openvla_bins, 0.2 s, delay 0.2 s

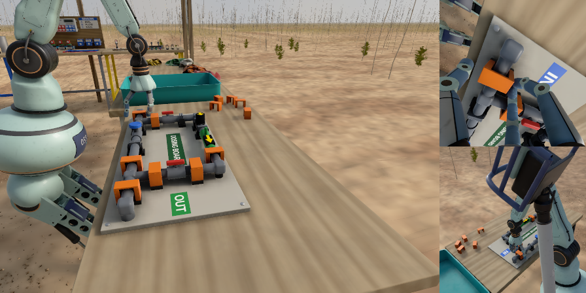R -290 -136 1026, 2 90 43, 97 -11 19, 48, tips 0 -80 145, 7 4 146, -8 4 147. Base. Camera 1197, -1 -90 -43

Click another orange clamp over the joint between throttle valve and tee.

139 108 126 128 135 131 88 128 129 128 128 128 128 128 128 128 128 128 128
